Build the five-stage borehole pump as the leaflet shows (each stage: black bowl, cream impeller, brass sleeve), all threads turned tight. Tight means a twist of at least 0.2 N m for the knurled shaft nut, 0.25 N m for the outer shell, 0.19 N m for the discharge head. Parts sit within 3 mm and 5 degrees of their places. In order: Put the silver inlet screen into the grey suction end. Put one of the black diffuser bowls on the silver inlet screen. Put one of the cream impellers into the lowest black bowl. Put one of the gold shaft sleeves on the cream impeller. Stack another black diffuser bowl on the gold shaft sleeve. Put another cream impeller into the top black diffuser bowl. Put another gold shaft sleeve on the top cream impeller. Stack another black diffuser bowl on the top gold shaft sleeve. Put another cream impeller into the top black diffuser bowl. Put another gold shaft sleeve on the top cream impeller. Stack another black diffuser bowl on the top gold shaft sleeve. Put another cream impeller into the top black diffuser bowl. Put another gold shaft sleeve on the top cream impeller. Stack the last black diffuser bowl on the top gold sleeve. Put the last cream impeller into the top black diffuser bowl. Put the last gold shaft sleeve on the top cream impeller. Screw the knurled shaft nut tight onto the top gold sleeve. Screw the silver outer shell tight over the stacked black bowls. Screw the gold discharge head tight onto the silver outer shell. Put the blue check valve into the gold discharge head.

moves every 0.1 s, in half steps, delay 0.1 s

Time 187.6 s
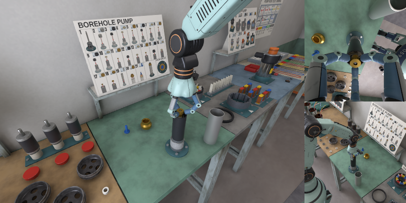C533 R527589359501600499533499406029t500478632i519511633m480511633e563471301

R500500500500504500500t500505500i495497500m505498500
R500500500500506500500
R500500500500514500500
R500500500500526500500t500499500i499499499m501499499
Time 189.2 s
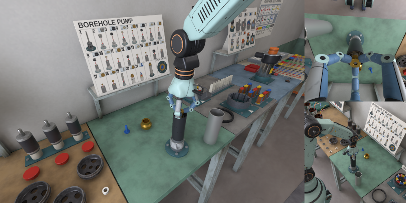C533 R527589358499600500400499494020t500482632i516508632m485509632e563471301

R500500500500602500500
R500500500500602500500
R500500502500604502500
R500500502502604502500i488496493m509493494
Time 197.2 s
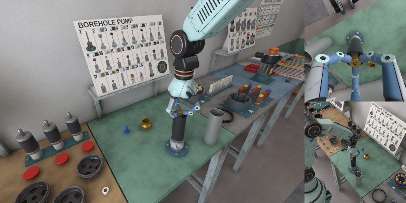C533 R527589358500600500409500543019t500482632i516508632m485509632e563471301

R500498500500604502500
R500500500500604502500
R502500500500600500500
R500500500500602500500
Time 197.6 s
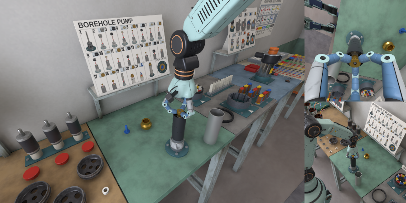C533 R527589359499600500466500594019t500482632i516508632m485509632e563471301

R500500500500602500500m509492493
R500500500500602500500
R500500500502604500500
R500500500502602500500
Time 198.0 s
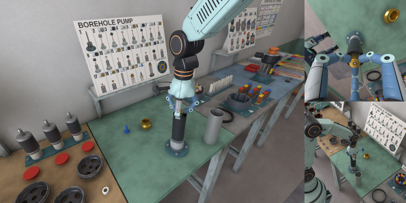C533 R527589359500600500551499586019t500482632i515508632m484508632e563471301

R500500500500602500500
R500498500500602500500
R500498500500604500500
R500500500502602500500
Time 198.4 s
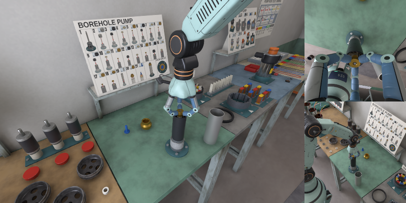C533 R527589359501600500597499525019t500482632i515508632m484508633e563471301

R498500500502604500500
R498500500500602500500
R498500500500602500500
R498500500500594500500
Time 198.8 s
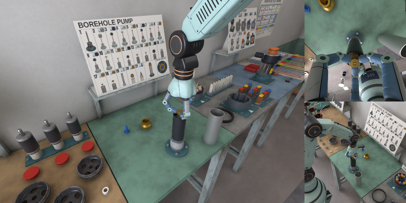C533 R527589358501600499591499458019t500482632i515509632m484508633e563471301

R498500502500560500500
R498500502500520500500
hold
hold
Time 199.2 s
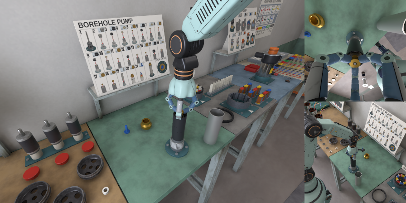C533 R527589358501600499569499428019t500482632i515509632m484509633e563471302

Rt500503498i495497497m505496497
R498498502500494500500t500499500i499500500m501500500
R498498502500484500500t500498500i502501500m498501500
R498500500500474500500t500496500i503502500m497502500
R500500500500460500500m498501499
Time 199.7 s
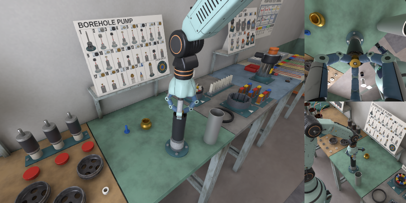C533 R527589359501600499573499432023t500481632i516510633m483510633e563471302

R500500500500444500500t500499500
R500500500500424500500i501500500
R500500500500406500500t500500501
R500500500500398500500m499501500
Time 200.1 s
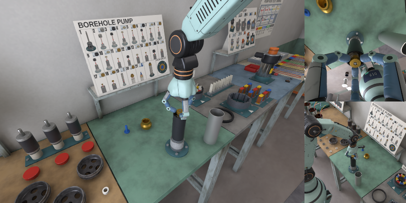C533 R527589359501600500595499469027t500478632i519511633m481511632e563471301

R500500500500396500500t500499500
R500500500500396500500
R500500500500396500500
R502502500500400500500
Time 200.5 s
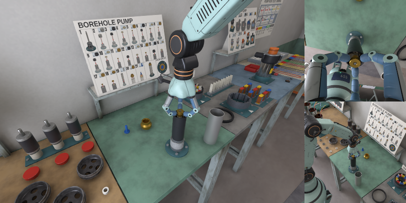C533 R527589359500600500589499545029t500478632i519511633m480511633e563471301

R502500500500400498500
R500500500500398498500
R498500500498396500500
R500500500498398500500
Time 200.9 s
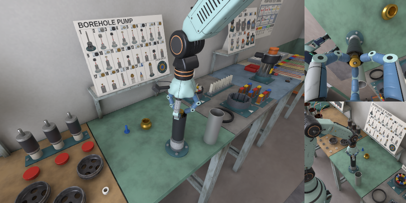C533 R527589359500600501532499595029t500478632i519511633m480511633e563471301

R500500500500398500500
R500500500500398500500
R500500500500400500500
R500500500500400500500
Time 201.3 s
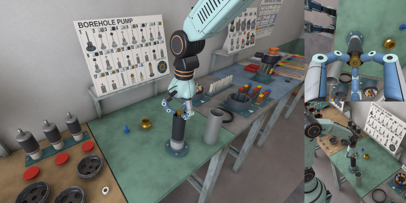C533 R527589359499600500455499589029t500478632i519511633m480511633e563471301

R500500500500398498500
R500500500500396498500
R500500500500396500500
R500500500500398500500
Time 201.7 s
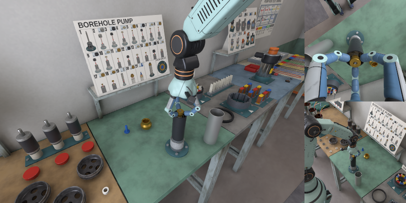C533 R527589359499600500405499532029t500478632i519511633m480511633e563471301

R500500500500398500500
R500500500500398498500
R500500500500396498500
R500500500500400500500
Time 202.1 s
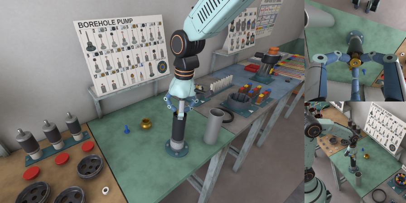C533 R527589359499600500411499455029t500478632i519511633m480511633e563471301

R500500500500400500500
R500500500500398498500
R500500500500398498500
R500500500498398500500
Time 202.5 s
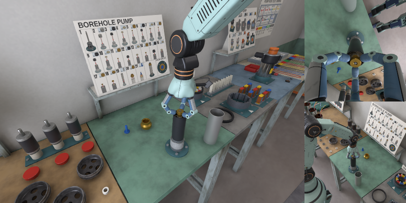C533 R527589359500600499468499405029t500478632i519511633m480511633e563471301

R500500500498406500500
R500500500500440500500
R500500500
hold
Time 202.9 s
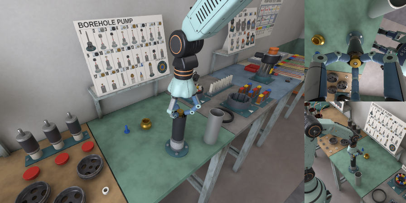C533 R527589359501600499531499405029t500478632i519511633m480511633e563471302

hold
R500500500500502500500t500505500i495497500m504498500
R500500500500506500500
R500500500500514500500m504498500
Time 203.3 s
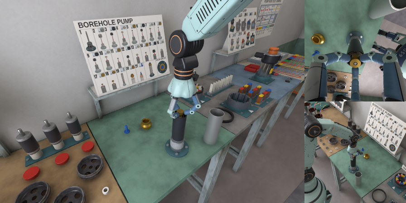C533 R527589359500600499531499405023t500481632i516509633m482510633e563471302

R500500500500524500500t500499500i500500499m504497500
R500500500500540500500t500501499i496498497m503498498
R500500500500556500500t500504497i491496494m506496495
R500500502500576500500t500505497m507495495
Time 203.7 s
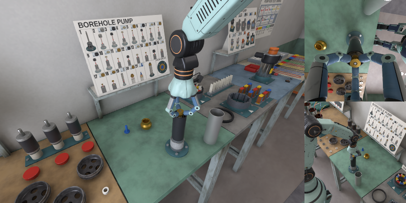C533 R527589358500600499507499400022t500481632i516508633m484510633e563471302

R500500502502594500500t500505497i490496495m507495495
R498500502502600500500t500505497i490496494m508495494
R498500500500600502500t500506497i489495493m509494494
R500500502500602502500i488495493m509493494
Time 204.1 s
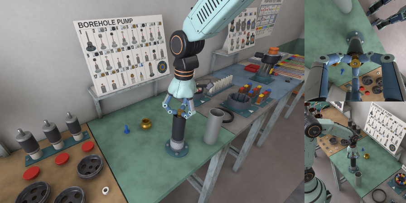C533 R527589358500600499440499420020t500482631i516508632m485510632e563471301

R500500502500602500500
R498498502500600500500
R498500502500602500500i488496493
R500500502500602500500
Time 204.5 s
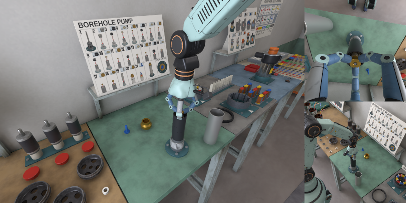C533 R527589358499600500401499485019t500482632i516507632m485509632e563471301

R500500502500604500500
R500500502500602502500
R500498502500604502500
R500498502500602500500
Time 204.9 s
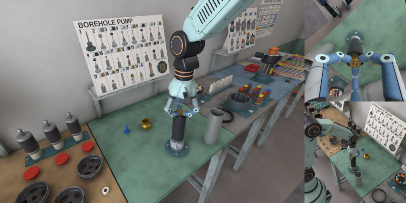C533 R527589358499600500420499559019t500482632i515507632m485509632e563471301

R500500502500604500500
R502500502500604500500
R502500502500602500500
R502500502502602500500
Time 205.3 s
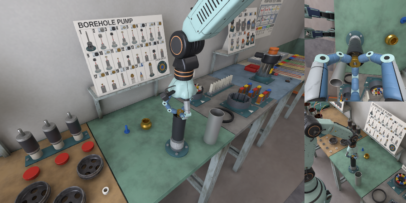C533 R527589358500600500485500599019t500482632i515507632m484509632e563471301

R502498500502604500500
R502500500500604502500
R502500500500602502500
R502498500500602500500
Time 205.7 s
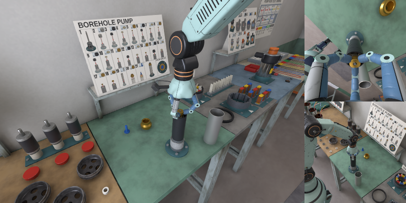C533 R527590359500600500560500580019t500482632i515507632m484509632e563471301

R500500500500600500500
R500500500500602500500
R500498500500604500500t500506496i489497494m510494493
R500500500502604500500
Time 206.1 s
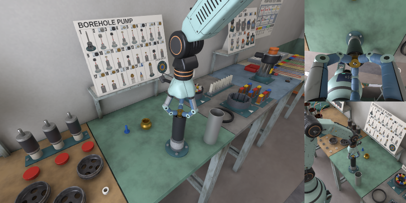C533 R527590359501600500599499515019t500482632i515507632m484509632e563471302

R500500500502604500500
R500498500500600500500
R500498500500594500500
R500498500500560500500
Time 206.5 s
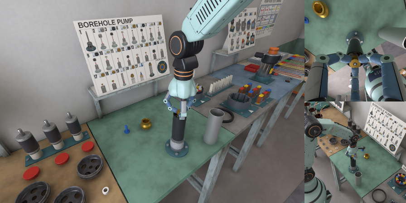C533 R527590359501600499581499441019t500482632i515508632m484509632e563471302

hold
Rt500505497i491498495m508494494
Rt500503498i492499496m506495495
hold
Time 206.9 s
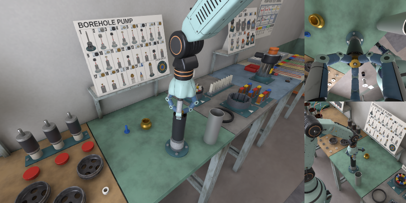C533 R527590359501600499569499428019t500482632i515508632m484509632e563471302

Rm507495495
Rt500502499i496499498m504498498
R498500500500498500500t500501500i500499500m501500500
R498500500500490500500t500498500i502501500m499501500
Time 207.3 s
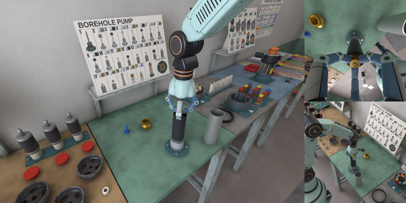C533 R527590359501600499570499429021t500482632i515509633m483509632e563471302

R500500500500480500500t500496500i503501500m497501500
R500500498500468500500
R500500498500454500500
R500500500500434500500i502501500m500501500
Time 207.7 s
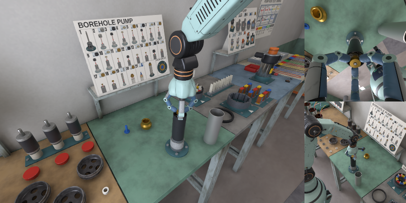C533 R527589359501600499582499443027t500478632i518510633m481510632e563471302

R500500500500414500500
R500500500500402500500
R500500500500398500500t500500501
R500500500500396500500
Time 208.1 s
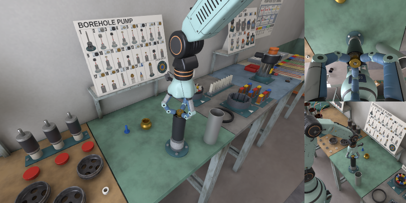C533 R527589359501600500600499506028t500478632i519511633m481511632e563471301

R500500500500396500500
R500500500500396498500
R500500500500398498500
R500500500498400500500
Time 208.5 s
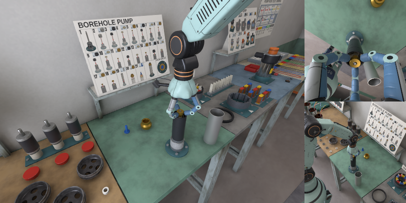C533 R527589359501600501565499576028t500478633i519511633m481511632e563471301

R500500500498398500500
R500500500500396500500
R500500500500400500500
R500500500500400500500
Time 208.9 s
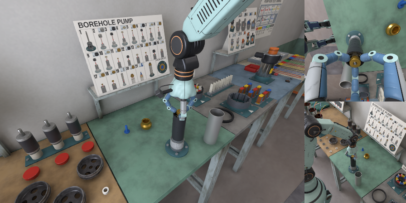C533 R527589358500600501494499600028t500478633i519511633m481511632e563471301

R500500502500396500500
R500500500500398498500
R500500500500396498500
R500500500500398500500
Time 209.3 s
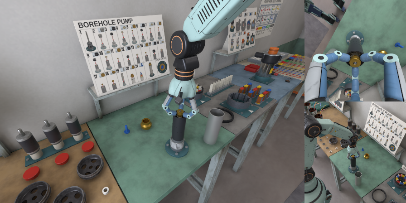C533 R527589359500600501425499566028t500478633i519511633m481511632e563471301

R500500500498398500500
R500500500500396498500
R500500500500398500500
R500500500500398500500
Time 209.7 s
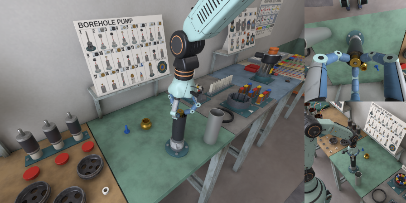C533 R527589359499600500400499493028t500478633i519511633m481511632e563471301

R502500500500398498500
R500500500500398498500
R500500500500400500500
R500500500500398500500
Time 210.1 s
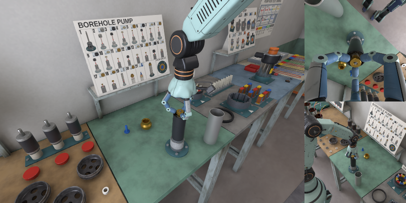C533 R527589359500600499434499425028t500478633i519511633m481511632e563471301

R500500500500398500500
R500500500500398500500
R500500500500398498500
R500500500500420498500
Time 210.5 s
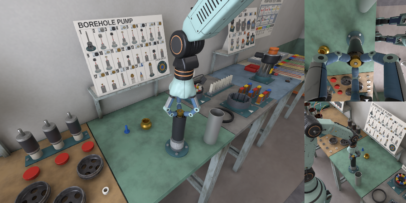C533 R527589359500600499506499400028t500478633i519511633m481511632e563471302

R500500500500462500500
hold
hold
R500500500500502500500t500505500i495498500m504498500
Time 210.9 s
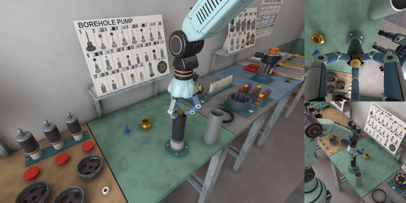C533 R527589359500600500533499405028t500478633i519511633m481511632e563471302

R500500500500506500500
R500500500500516500500t500505500i495498500m504498500
R500500500500526500500t500499499i499499499m501500499
R500502500500540500500t500504496i492496494m508495495
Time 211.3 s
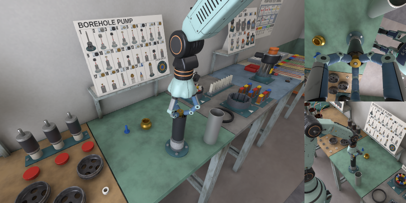C533 R527589359500600499521499402022t500482633i516509634m483510633e563471301

R500502500500556500500t500510493i485492488m514491489
R500500500500578500500t500512493i483491487m516490488
R500498500500596500500t500509495i485493491m513492491
R500498500500604502500t500511494i484492489m514491490
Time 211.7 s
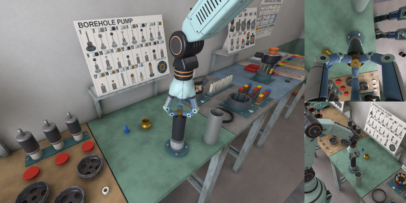C533 R527590359500600499474499403019t500483631i516508632m485509632e563471302

R500498500500604502500t500512493i482491487m516490488
R500498500500606500500t500513492i481491486m517489487
R500498500500604500500t500512492
R500498500500606500500
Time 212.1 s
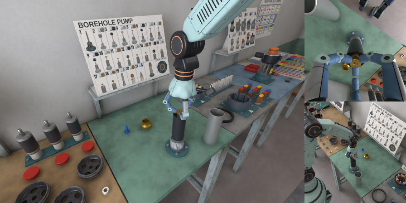C533 R527590359499600499408499461018t500483632i515508632m485509632e563471301

R500498500500604500500
R498498500500608500500
R498498500500608502500
R500498502502606502500
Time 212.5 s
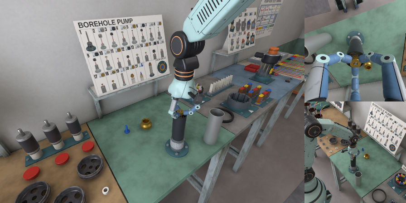C533 R527590358499600500405500530018t500483632i515508632m485508632e563471301

R500498502502606500500
R498498502500608500500
R500498502500606500500
R500498502500606500500
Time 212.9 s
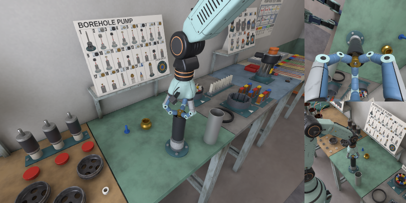C533 R527590358500600500455500589018t500483632i515508632m485508632e563471301

R500498502500608502500
R500498502502606502500
R500498502502604500500
R500498502500606500500
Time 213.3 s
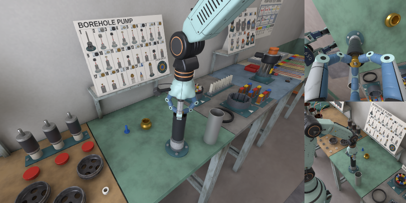C533 R527590358500600501535499594018t500483632i516507632m485509632e563471301

R500498502500604500500
R502498500500606500500i480497487
R502498500502606502500i480501488m512483487
R502498502502608502500i479503488m509480487
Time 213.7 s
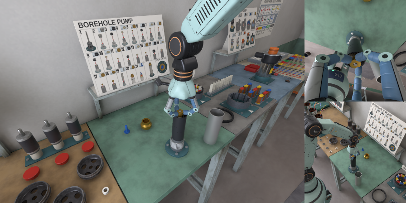C533 R527590358501600500591499541018t500483631i516499631m491515631e562471302

R502496502500600500500i479505488m508478487
R504496496500562500500i481508490m507475487
Ri483511491m505473487
R502494492500506500500i483512491m504471486
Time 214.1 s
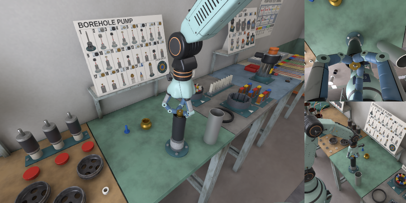C533 R527590360501600500599499485016t500485630i512495629m493518630e562472302

Ri482513491
Ri482514491
R502496492502504500500
R502496492502524500500
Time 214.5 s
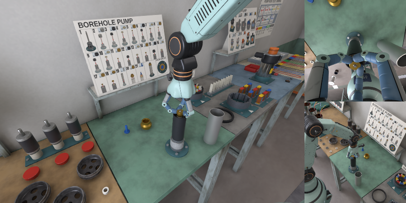C533 R527590360501600500599499484016t500485630i512496630m493518630e562472302

R502496492500548500500
R500496492500558500500
R500496492500556500500t501512492
R498496490500536500500t500511493i486495488m508481489
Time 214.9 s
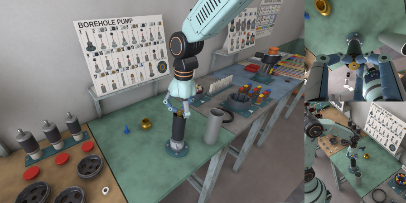C533 R528590360500600500588500452014t500485631i511502630m494517630e562472302

hold
Rt500514493i485493488m510481489
hold
R492494490500504498500
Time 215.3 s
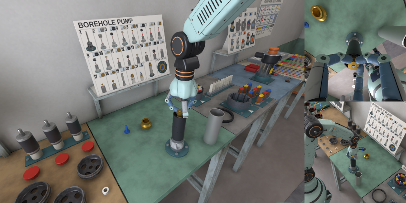C533 R528590360500600500582500443012t500484631i510504630m498516629e563472302

R492496490500524498500
R492496490500540498500
R492496490500530500500
hold
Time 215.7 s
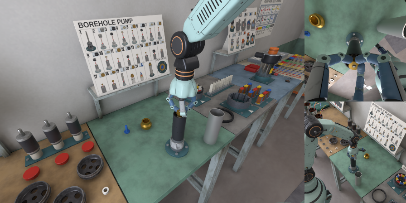C533 R528590360500600499570499428012t500485632i511502631m502516627e563471302

R492496492500502498500
hold
hold
R492496492500498498500t500511493i487496490m503488493
R492496492500494498500t500504498i495498497m501496498
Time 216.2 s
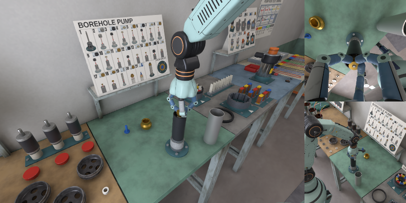C533 R528590360500600499568500427012t500485632i511502631m502515627e563471302

R492496492500484498500t500499500i501500500m499500500
R494496492500474498500t500497500i502502500m497501500
R494498492500460498500t500495499i503502499m495501500
R496500494500444498500t500492500i506507500m484503503
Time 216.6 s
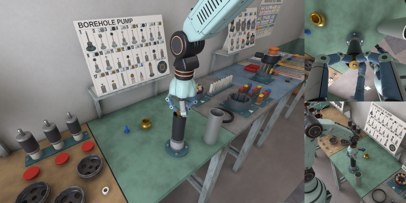C533 R528590359500600500576500435017t500482633i515503632m503518627e563471302

R498500496500424500500t500492500i505507500m478499505
R498500498498410500500t500497501i504507500m476495506
R500502500498406498500t500502500i501504500m485494503
R500502500500406498500i499501500m497495501
